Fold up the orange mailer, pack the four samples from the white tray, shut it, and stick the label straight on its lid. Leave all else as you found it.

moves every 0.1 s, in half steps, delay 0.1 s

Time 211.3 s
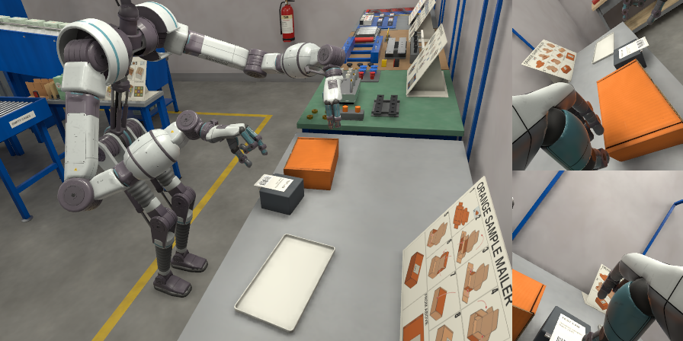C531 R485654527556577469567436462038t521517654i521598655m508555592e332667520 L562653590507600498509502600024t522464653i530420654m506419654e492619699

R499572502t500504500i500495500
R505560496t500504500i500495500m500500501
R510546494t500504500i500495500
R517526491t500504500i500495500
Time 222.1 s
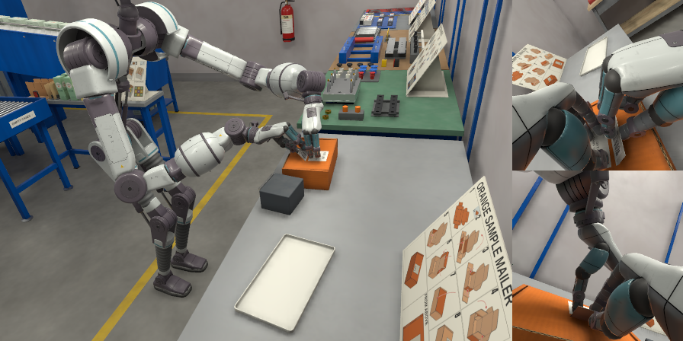C531 R526665562571567480557428460000t521545653i525568655m509555580e367680547 L538666559507600498509502600025t521466653i530421655m506419654e487629683

R500492500t501489499i499512500m500499505
R499490502t502490499m500497506 Li501497500
R495488504t502493499m500498505 Lt501497500
R492490505m500499504
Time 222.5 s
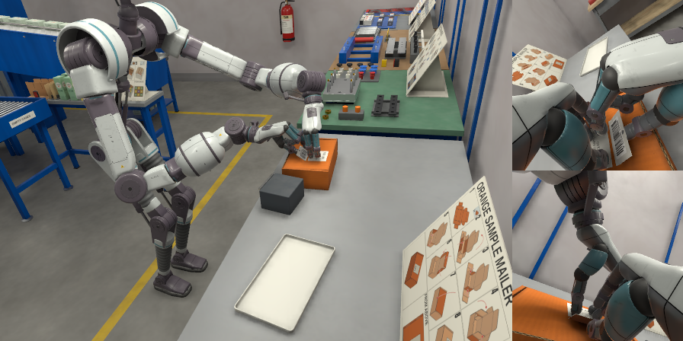C531 R526664561571567480557428460013t520532653i524580654m509553586e367680547 L538666559507600498509502600025t522465653i530420654m506419654e487629683

R490492506i499501500m500500503 Li499497501
R482492508t502502500m500501502 Lt499499500i499498501
R465490512t502504500m500501502
R453490516t502505500m500501502 Lt498500500
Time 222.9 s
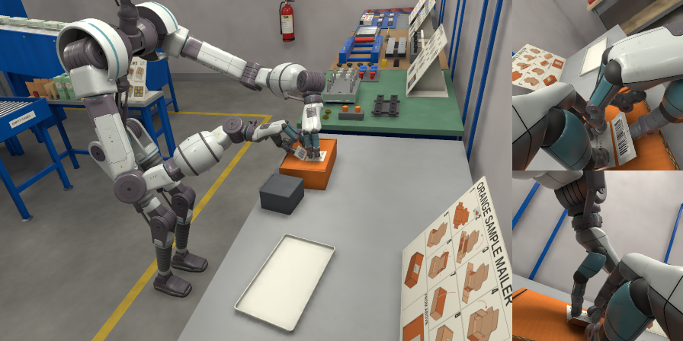C531 R523663562571567479556428460017t521529653i523581655m509553590e364680547 L538666559506600498509501600023t525463653i530420654m506419654e487629683

R466490515t501505500m500501502e475502495 Lt494500500
R483490509t500505499e491498492 L505526503t493501500
Rt500506499m500501501 Lt492501500
Rt499505499 Lt493502500i499496501
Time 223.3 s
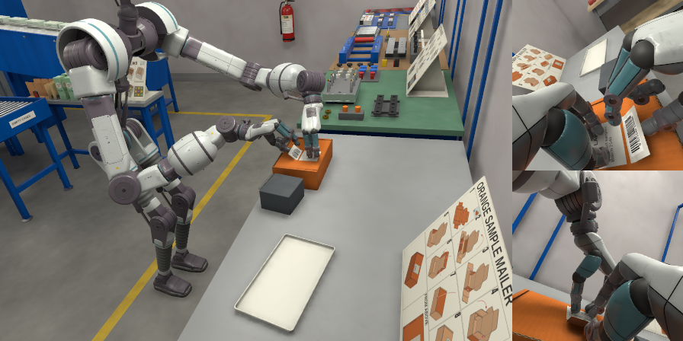C531 R518662564572566479556427460014t523533653i523581655m509554592e361681547 L537666558506600498509502600022t524462653i530420654m506419654e487629683

Lt493503500i500496501
Rt499500500
R507506497 Lt495504500
R509508496 Lt496504501
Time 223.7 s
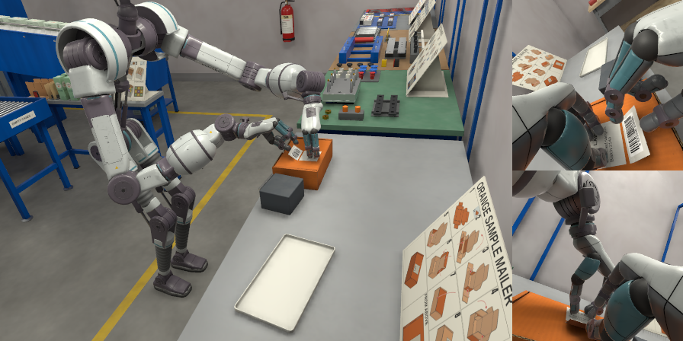C531 R517661565571567480557428460011t522536653i523581655m509554593e361681547 L537666558507600497509502600022t521463653i529420654m506419654e487630683

Lt496504501
Lt497505501i500495501
hold
Lt497506501
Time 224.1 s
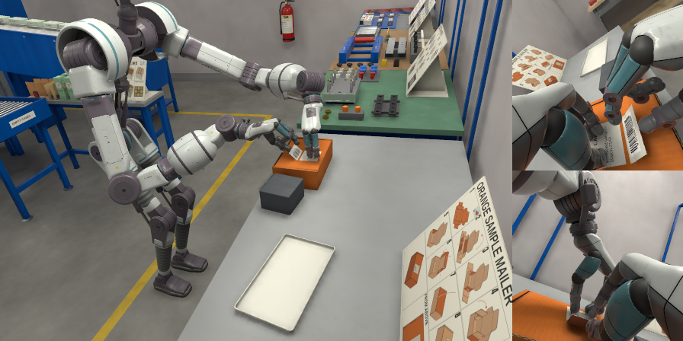C531 R518662564571567480557428460011t522536653i523581655m509554593e361681547 L537666558507600497509502600022t520463653i530420654m506419654e487630683

hold
R491502504
R471500510 Lt497507501
R455492506 Lt498507502i501495502
R448484490e455496478 Lt498508502
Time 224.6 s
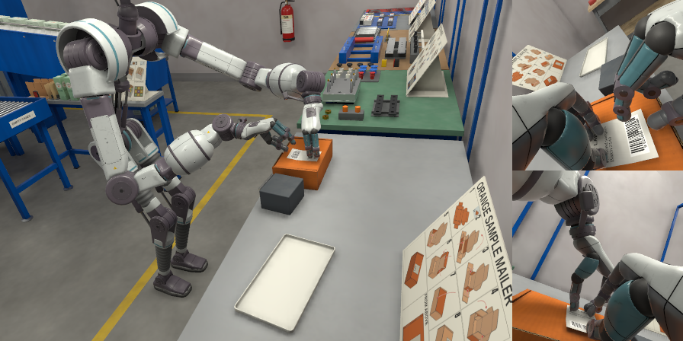C531 R512661566571567480557428460011t522536653i523581655m509554593e356681547 L537666558507600497509502600022t520463653i530420654m506419654e487629683

R459478467e462488461 L505508503500506500500i501494502
R473480447e471484450 L505484503502514501500t498509501
R484480437e478480447 L504466500500514500500
R485480435e479476446 L503460499t501498499i499502499
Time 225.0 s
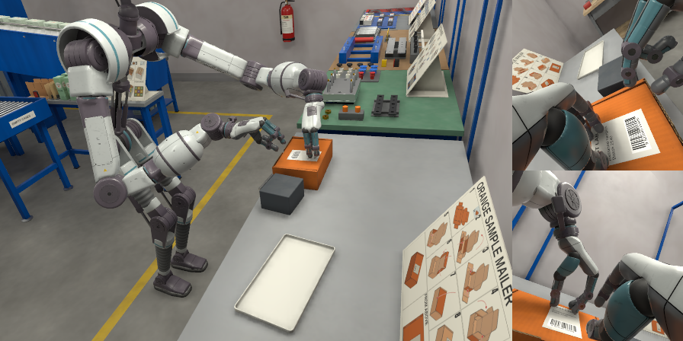C531 R505657556571567480557428460011t522536653i523581655m509554593e349678537 L538662559506600497516502599033t519471654i531415656m506419654e489627682

R482478436e478474447 L500472507t502495499i499504498
R482480436e478474447 L502490515t502495499i499504499
R485482435e478472447 L508508518
R488480435 L507524516t501498500i500501500
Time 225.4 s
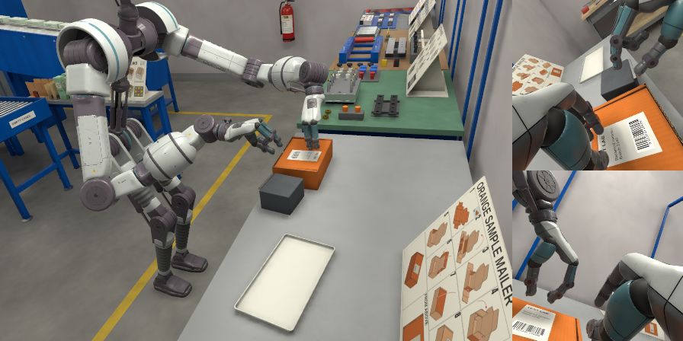C531 R501652542571567480557428460011t522536653i523581655m509554593e344672526 L539659561507600497516502599026t521466653i529419655m506419654e489626684

R485480435 L504534509
R482482436 L501544503e493510503
R488488453 L498536499
R495496481 L498520499
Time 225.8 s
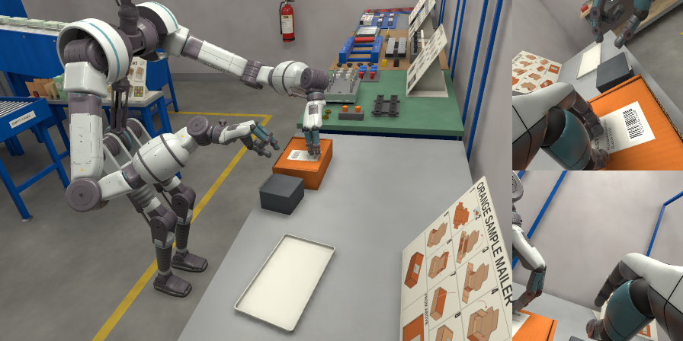C531 R498647529571567480557428460011t522536653i523581655m509554593e339666516 L540666562507600497516502599025t521465653i530420654m506419654e488628685

L499500502
L500480500
L501466498
L500462500
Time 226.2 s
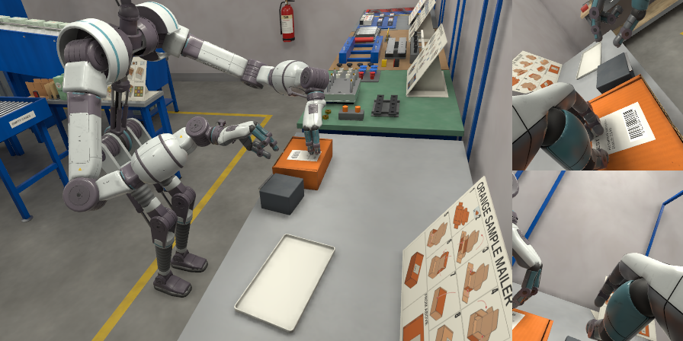C531 R498647529571567480557428460011t522536653i523581655m509554593e339666516 L540662562507600497516502599025t521465653i530420655m506419654e489626685

L485476498
L466488491
L460508488
L467522490
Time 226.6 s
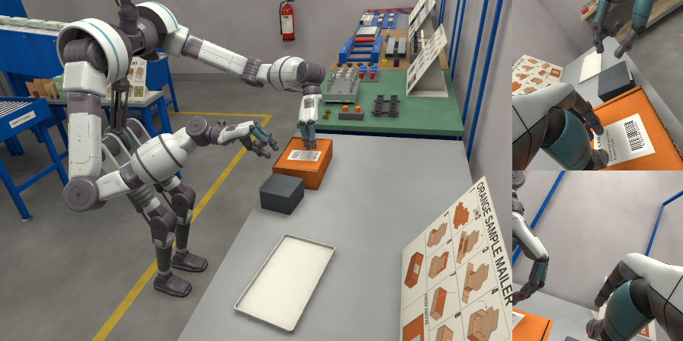C531 R498647529571567480557428460011t522536653i523581655m509554593e339666516 L534659561507600497516502599025t521465653i530420655m506419654e489627686

L478534494
L489542498
L497536501
L500520500
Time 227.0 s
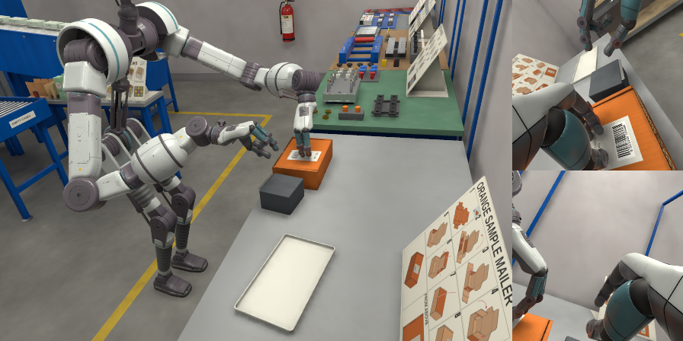C531 R498647529571567480557428460011t522536653i523581655m509554593e339666516 L531666560507600497516502599025t521465653i530420655m506419654e486630686

hold
L501514498
hold
hold
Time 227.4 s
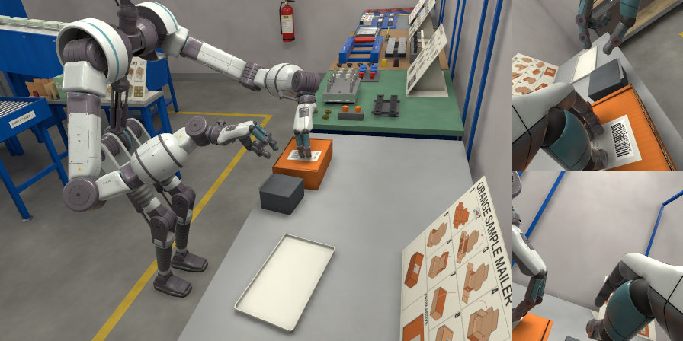C531 R498648529571567480557428460011t522536653i523581655m509554593e339666517 L531666560507600497516502599025t521465653i530420654m506419654e486630686

hold
hold
R501498498 Li501499500
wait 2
L500510500t501500500
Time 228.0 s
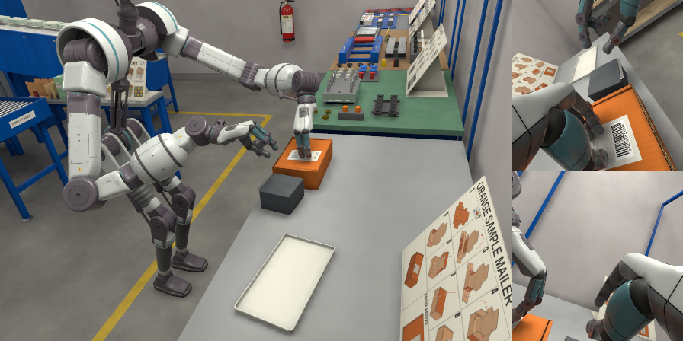C531 R498647529571567480557428460011t522536653i523581655m509554593e339666516 L531666560507600497516502599025t521465653i530420654m506419654e487630686

L500492500
L503474499
R500498500 L503460499
L496464502i499500500
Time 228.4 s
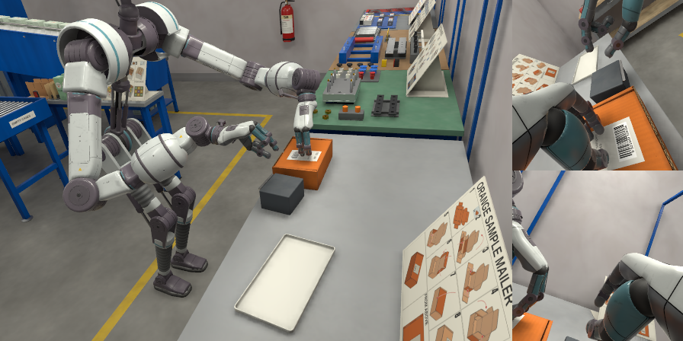C531 R498647529571567480557428460011t522536653i523581655m509554593e339666516 L531661560507600497516502599025t522465653i530419654m506419654e488629686

L473480510
L453494516e497506533
L449512519
L458524517t499500500
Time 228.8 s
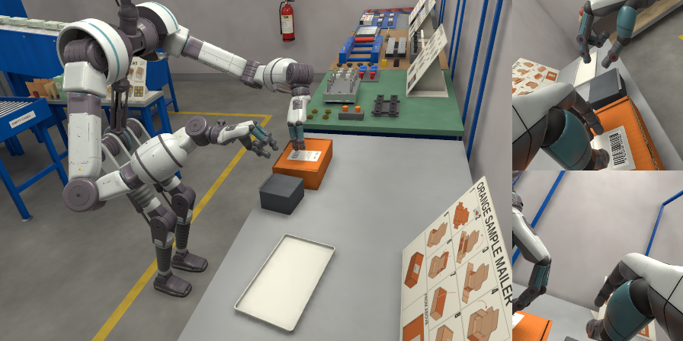C531 R498647529571567480557428460011t522536653i523581655m509554593e339666516 L523659563507600497516502599025t522465653i530419654m506419654e487630692

L476536509
L492542502
L500532500
hold
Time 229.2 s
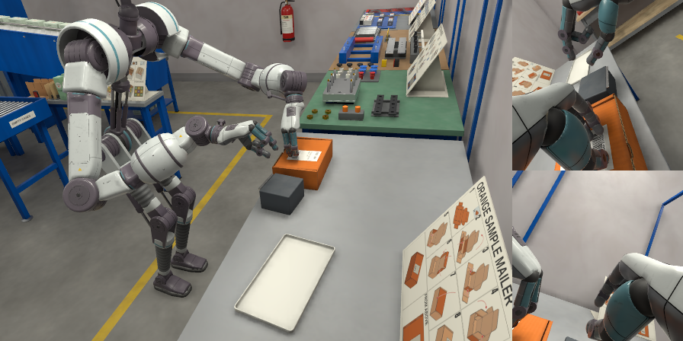C531 R498647529571567480557428460011t522536653i523581655m509554593e339666516 L520666564507600497516502599025t521465653i530419654m506419654e484633694

L500490500
L500470500
L503460499
L503466502
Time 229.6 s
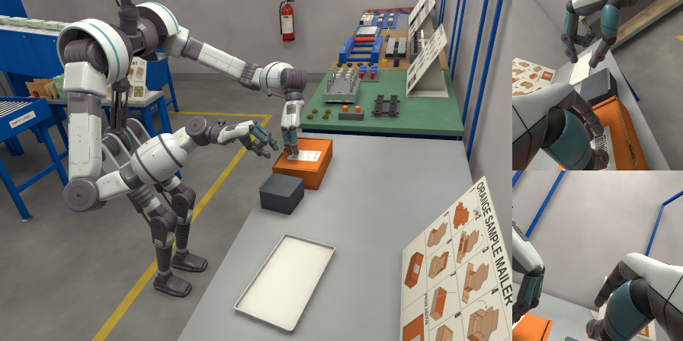C531 R498647529571567480557428460011t522536653i523581655m509554593e339666516 L520661564507600497516502599025t521465653i530419654m506419654e486632694

L511480509
L521494515
L525512517
L520526514
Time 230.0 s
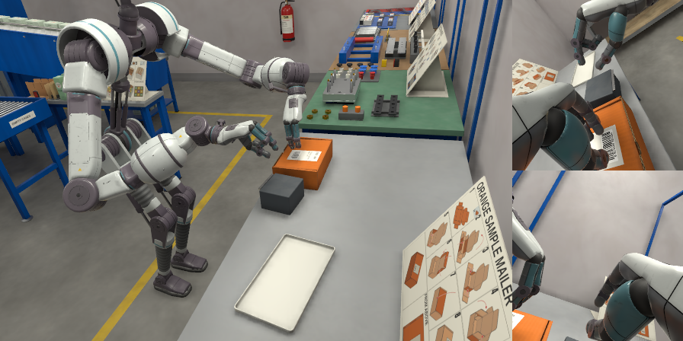C531 R498647529571567480557428460011t522536653i523581655m509554593e339666516 L524659567507600497517502599025t521465653i530419654m506419654e486630695

L509538508
L502542504
L499530502
hold
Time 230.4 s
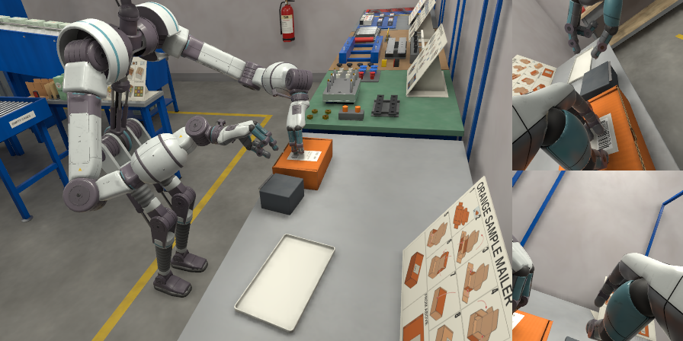C531 R498647529571567480557428460011t522536653i523581655m509554593e339666516 L525666568507600497516502599025t521465653i529419654m506419654e485633696

L500490500
L500470500t501500500
L502454501
L502456504
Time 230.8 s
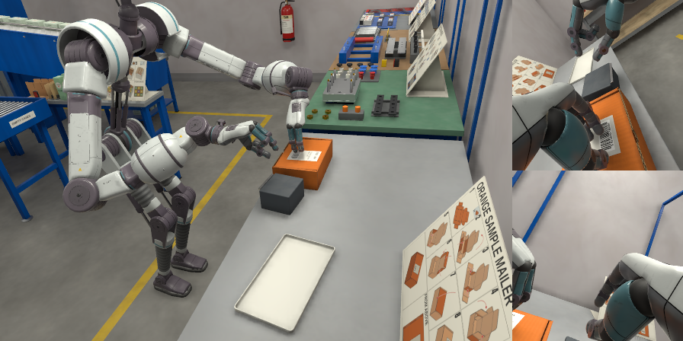C531 R498647529571567480557428460011t522536653i523581655m509554593e339666516 L525661568507600497516502599025t521465653i529419654m506419654e486631696

L501474503
hold
hold
hold
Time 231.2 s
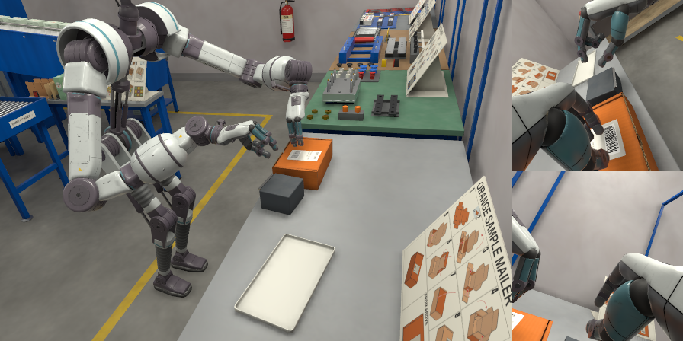C531 R498647529571567480557428460011t522536653i523581655m509554593e339666516 L525658568507600497516502599025t522465653i529419654m506419654e487630696

R493494484t500496500i500503500 L513488533t500502500i500498500m500498500e503486527
R488488470t499493500i499506500 L524478565t500506500i500494500m500494500
R485484466t500490500i499509500e480472467 L531470581500500500500t500509500i500491500m500491500
R485488466t500489500i499510500e480474467 L526476581t500510500i500490500m500489500
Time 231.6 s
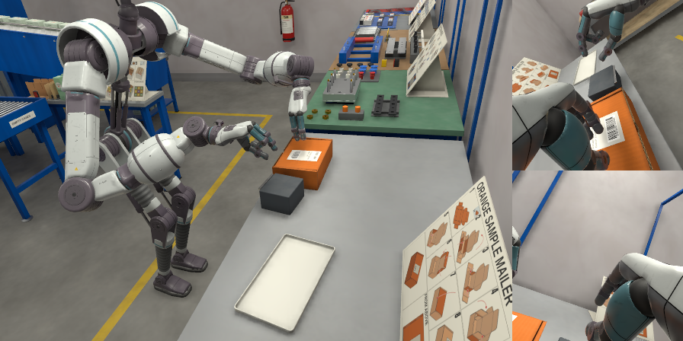C531 R496645524571567480557428460021t521529653i522587655m509554593e336662512 L529654580507600497517502599036t521470653i529414654m506414654e487627705

R486486464t500489500i499511500 L530474578t500511500i500490500m500489500
R486488464t500489500i499511500 L529476577t500511500i500490500m500489500
R486486464t500489500i499511500 L529476577t500511500i500489500m500490500
R486486464t500492500i500508500 L529474577t500509500i500491500m500492500
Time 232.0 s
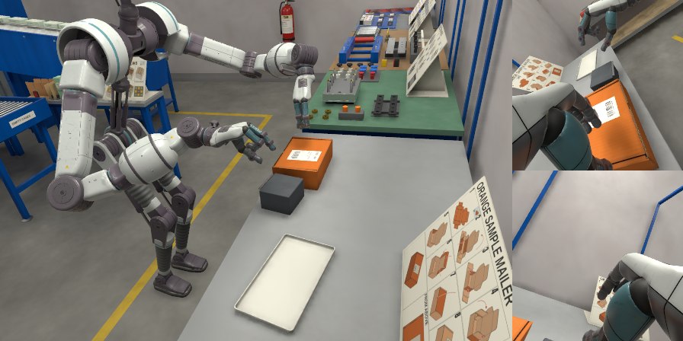C531 R493642516571567480557428460042t521515653i521601655m509554593e332657506 L536648597507600496517502599063t521484653i530400655m506400655e485623717

R486486464 L528474579m500495500
R486488464e480470472 L529474577
R486488464 L529476577
R487488467 L527476572
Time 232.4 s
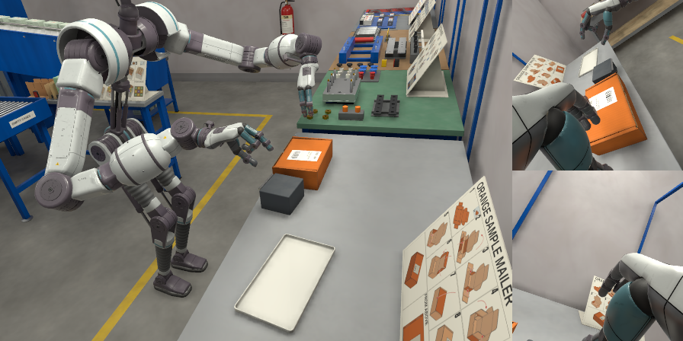C531 R490639509571567480557428460048t521511653i521605655m509554593e327651501 L542642614507600496517502599074t521489653i530395654m506395655e483619728

R492492479 L517486545
L505496515502500501500
L500502500
hold
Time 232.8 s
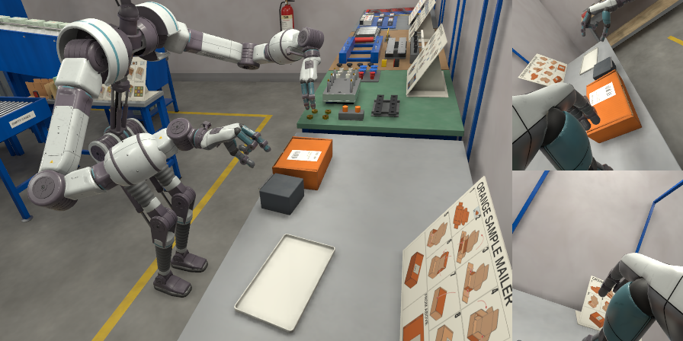C531 R488638506571567480557428460048t521511653i521605655m509554593e326649499 L544641619507600497517502599074t521489653i530395654m506395655e483617731

hold
hold
R499498502
R496498502 L500502500
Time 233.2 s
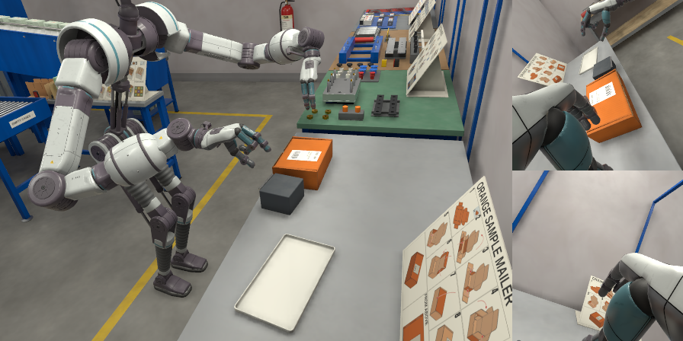C531 R488638506571567480557428460048t521511653i521605655m509554593e326649499 L544640619507600497517502599074t521489653i530395654m506395655e483617731

hold
hold
hold
hold
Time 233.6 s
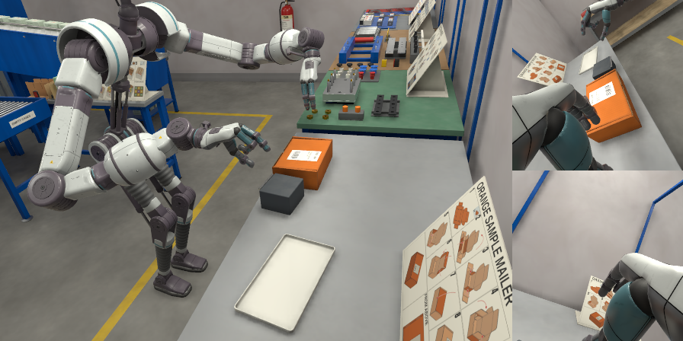C531 R488638506571567480557428460048t521511653i521605655m509554593e326649499 L544641619507600497517502599074t521489653i530395654m506395655e483617731

hold
hold
hold
hold
